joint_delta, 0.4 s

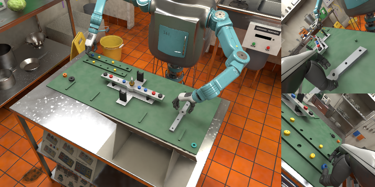R joints 63 103 -79 121 63 -33 34, 387 -462 36, 0 1 -100, 100 1 0, 17, tips 17 25 107, 17 69 108, 6 44 74. L joints 79 42 -69 61 110 -81 -77, 557 263 48, 0 0 -100, 2 100 0, 50, tips 15 -14 125, 21 -79 126, 4 -79 126. Torso joints 308. Base. Camera 1410 473 978, -63 -34 -70, -49 87 1

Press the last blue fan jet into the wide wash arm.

R499497496499486500510498t500503499i500498500m500500499 L500500500500500500500501t500500500i501500500m500500500
